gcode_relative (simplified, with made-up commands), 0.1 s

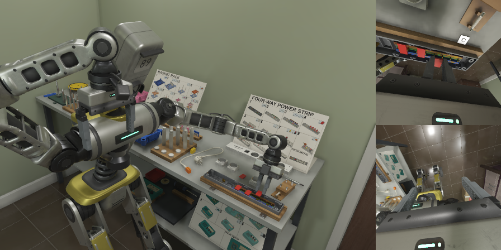R 282 -192 471, 0 0 -100, 0 -100 0, 110. L 463 381 62, 1 -34 -94, 100 4 0, 19. Base. Camera 775 -522 793, -55 70 -45, 77 64 5

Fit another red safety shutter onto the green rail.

T2 G91 G1 X0.1 Y-0.1 Z-2.2 A0.0 B0.0 C0.0 S0.0
